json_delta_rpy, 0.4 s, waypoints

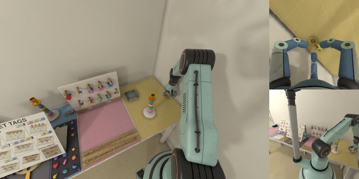R 449 -356 850, -1 -5 -100, 90 44 -3, 34, tips 0 -25 133, 21 13 133, -22 12 133. Base. Head -25 47. Camera 42 176 1562, 62 -29 -73, -42 -91 0

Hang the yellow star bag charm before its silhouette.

{"arm": {"position": {"x": 4.2, "y": -8.4, "z": -46.3}, "rotation": {"roll": 0.0, "pitch": 0.0, "yaw": -1.3}, "thumb": {"thumb_x": 0.0, "thumb_y": -0.1, "thumb_z": 0.0}, "index": {"index_x": 0.0, "index_y": 0.0, "index_z": 0.1}, "middle": {"middle_x": 0.7, "middle_y": 0.0, "middle_z": 0.3}}, "base": {"forward": 0.0, "left": 0.2, "turn_left": 0.0}}
